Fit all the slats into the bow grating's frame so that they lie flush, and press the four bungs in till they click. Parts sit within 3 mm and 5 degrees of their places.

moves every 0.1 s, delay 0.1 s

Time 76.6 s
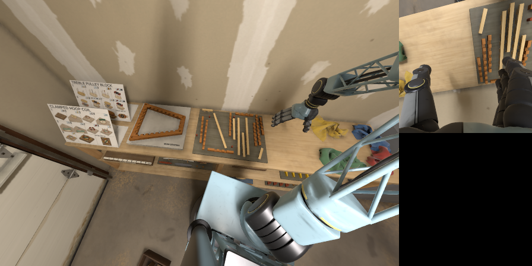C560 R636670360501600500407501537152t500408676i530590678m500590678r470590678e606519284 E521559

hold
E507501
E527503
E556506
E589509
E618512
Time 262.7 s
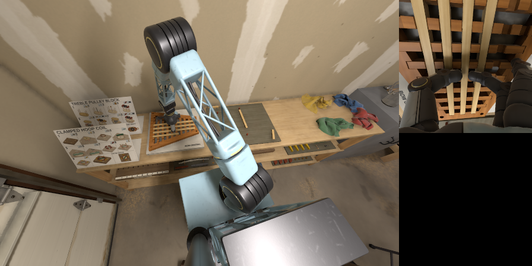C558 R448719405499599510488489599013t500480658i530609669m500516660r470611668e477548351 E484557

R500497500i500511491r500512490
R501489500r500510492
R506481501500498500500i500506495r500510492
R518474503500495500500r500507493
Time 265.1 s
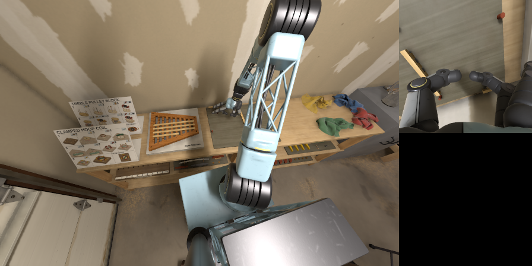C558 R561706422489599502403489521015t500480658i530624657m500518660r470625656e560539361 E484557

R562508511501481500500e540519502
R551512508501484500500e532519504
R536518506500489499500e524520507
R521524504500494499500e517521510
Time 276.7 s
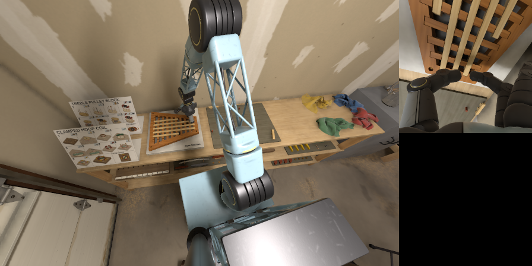C558 R482706413498600507459493591016t500479658i530623659m500519660r470623658e507538357 E484557

R566498491500490500500
R565498492500490500500
R563498492500490500500e546493498
R564498492500490500500e539493495
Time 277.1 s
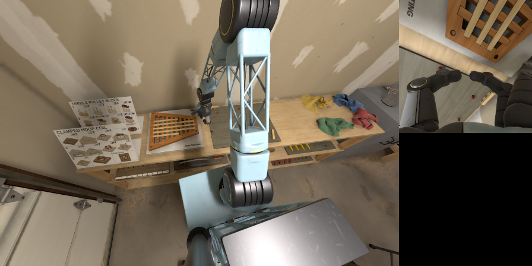C558 R509705409497600507446492584016t500479658i530623659m500519660r470623658e527533357 E484557

R565499492500490500500e533494494
R565499492500490500500e532496494
R566499492500489500500e532497494
R566499492500489500500e532498494
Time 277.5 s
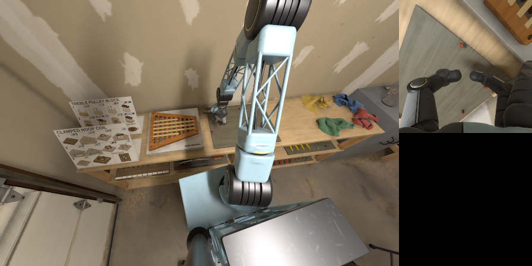C558 R539705405495600507432492573016t500479658i530623659m500519660r470623658e547530353 E484557

R566500492500490500500e531500495
R563501492500490500500e529501495
R561501492500490500500e529503495
R560501492500490500500e535504494
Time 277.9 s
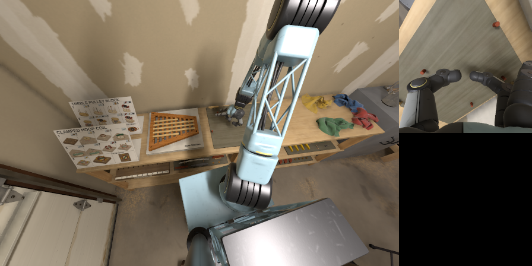C558 R562705402494600506423491564016t500479658i530623659m500519660r470623658e557530351 E484557

R562502493500490500500e542505492
R564502492500490500500e545507490
R565503492500490500500e546509488
R565503492500490501500e545510487
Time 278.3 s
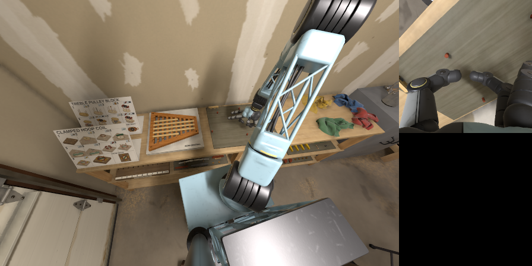C558 R588706398493600505415491552016t500479658i530623659m500519660r470623658e574533348 E484557

R566504492501490500500
R566504492501489500500
R565504491500489500500
R565503492500490500500
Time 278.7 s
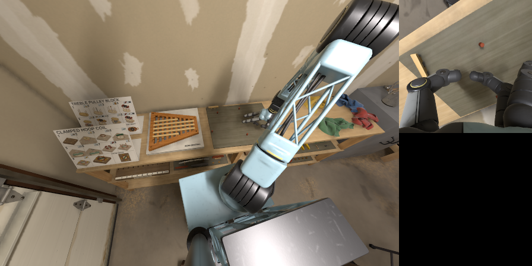C558 R619707394491600504407490536016t500479658i530623659m500519660r470623658e597539340 E484557

R564504492500491500500
R556507493501492500500
R545512494501493500500
R529519496500495500500
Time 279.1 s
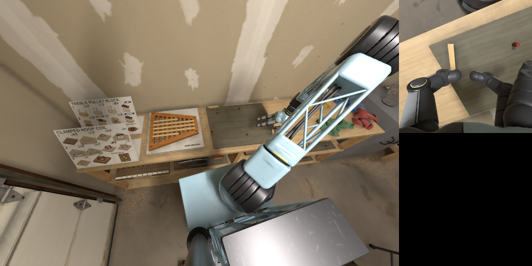C558 R642710391490599503404489524016t500479658i530623659m500519660r470623658e612547335 E484557

R516524498
R506524499500499499500
R502518500
R500510500
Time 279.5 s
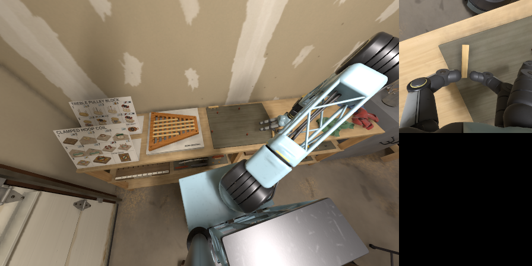C558 R647719390490599502403489522016t500479658i530623659m500519660r470623658e617553336 E484557

hold
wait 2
R499500500
hold
hold
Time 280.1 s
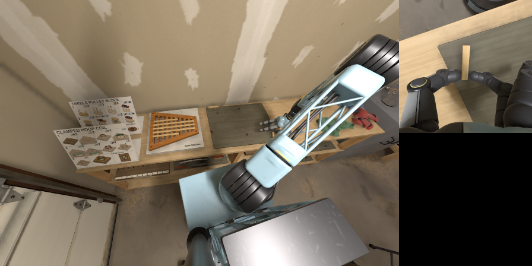C558 R647720390490599502403490522016t500479658i530623659m500519660r470623658e618555337 E484557

R499504499
R499508499
R498511499
R498511500e502507505
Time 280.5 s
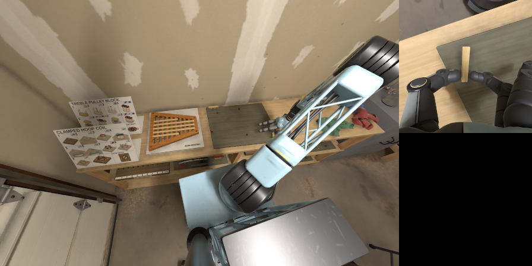C558 R646723390490599502403490522016t500479658i530623659m500519660r470623658e618556338 E484557

R499509499e502506504
R500506500e501504503
R500503500e501502501
Re500501500
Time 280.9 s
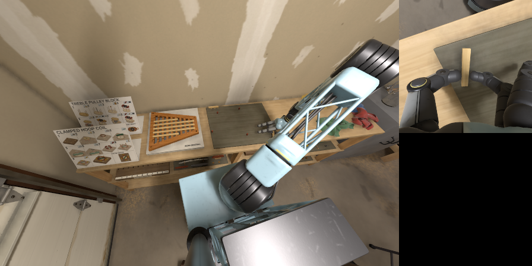C558 R646726390490599502403490522016t500479658i530623659m500519660r470623658e619558339 E484557

hold
Rt500502500i500502498m500498500
Rt500505500m500495500
Rm500495500
Rt500505500m500495500
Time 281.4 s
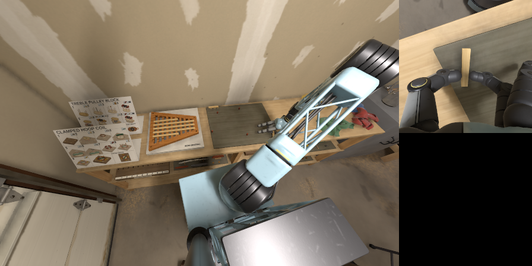C558 R646726390490599502403490522013t500481658i530622659m500517660r470623658e619558339 E484557

Rt500499500m500499500
Rt500501498i500502498m500496497r500500499
Ri500498502m500495497r500496503
Rt500502498i500496504r500494505
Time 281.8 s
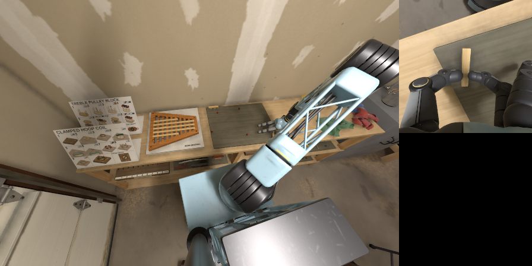C558 R646726390490599502403490522009t500483658i530621660m500515660r470622660e619558339 E484557

Ri500495504r500496503
Rt500503499i500496503r500499501
Ri500496503
R500498500i500495503r500501499
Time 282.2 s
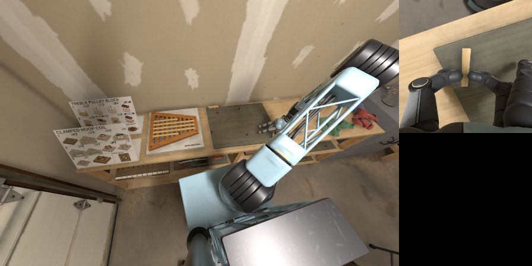C558 R646726390490599502403490522009t500482658i530616664m500514660r470613667e619558339 E484557

R500492500
R500484500i500496503
R499473499i500494503r500498501
R495465499500501501500r500496502
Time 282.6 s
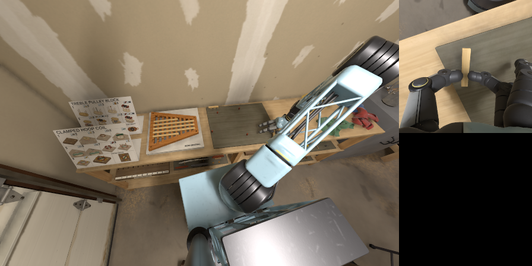C558 R646722390490599502403490522009t500483658i530611668m500514660r470614666e618556338 E484557

R485463499500502501500e480471490
R471468498500504501500i500499501r500495503
R454479497500507500500r500495503
R441489496500510500500
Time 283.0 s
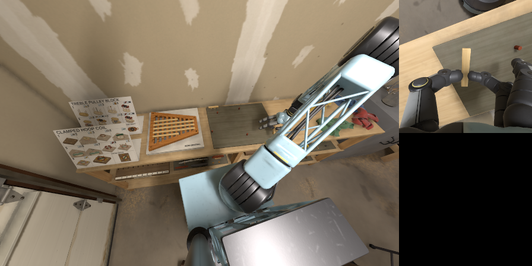C558 R638708389490599503404489526009t500483658i530606670m500514660r470608669e610545334 E484557

R434495494499510501500
R432497494499510501500
R433497494500510501500
R433497494500511501500
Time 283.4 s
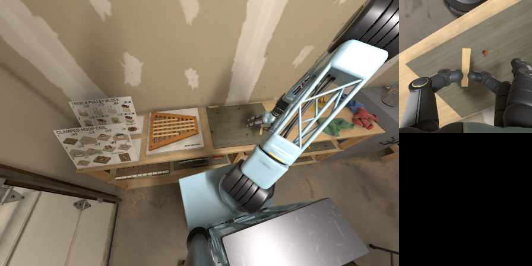C558 R610706387490599505409489540009t500483658i530606671m500514660r470605671e596535336 E484557

R433497494500511501500
R432497494500510501500
R433497495500510501500
R433497494500510501500
